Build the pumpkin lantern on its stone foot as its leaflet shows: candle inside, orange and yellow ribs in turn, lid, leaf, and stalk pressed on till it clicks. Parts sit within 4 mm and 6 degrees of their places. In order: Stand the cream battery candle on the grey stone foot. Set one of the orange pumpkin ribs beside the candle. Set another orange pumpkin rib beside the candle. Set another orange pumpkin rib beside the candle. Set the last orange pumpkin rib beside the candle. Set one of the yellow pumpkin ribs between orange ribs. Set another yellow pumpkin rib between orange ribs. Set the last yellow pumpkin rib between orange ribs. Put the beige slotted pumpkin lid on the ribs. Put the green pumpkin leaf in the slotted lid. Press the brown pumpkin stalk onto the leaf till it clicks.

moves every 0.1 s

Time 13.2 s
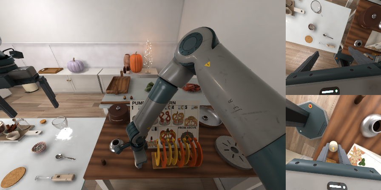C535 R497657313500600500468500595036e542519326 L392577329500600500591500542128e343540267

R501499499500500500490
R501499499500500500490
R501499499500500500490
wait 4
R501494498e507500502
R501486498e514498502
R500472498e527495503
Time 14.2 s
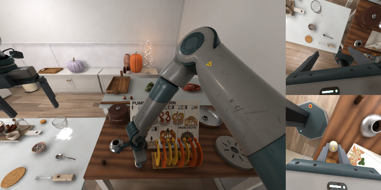C535 R497656313500600500468500595036e544518326 L392577329500600500591500542128e343540267

R502458499e540492503
R504440500
R509426500
R518416501
R527414501
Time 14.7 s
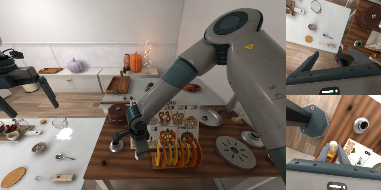C535 R499633314500600500468500595036e561508323 L392577328500600500591500542128e343540267

R541418502e572458468
R553426503e579465464
R566437505499499500500e586475462
R576448506e591486460
R584459507e593498458
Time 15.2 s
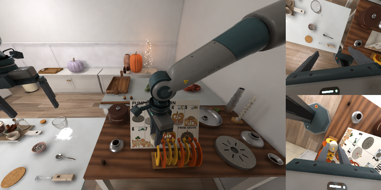C535 R519604316499600500468500595036e593494309 L392577329500600500591500542128e343540267

R589469508500499499500e592507455
R591478508e589516453
R593484508e584522450
R594490509e579528448
R595494509500499499500e575536447
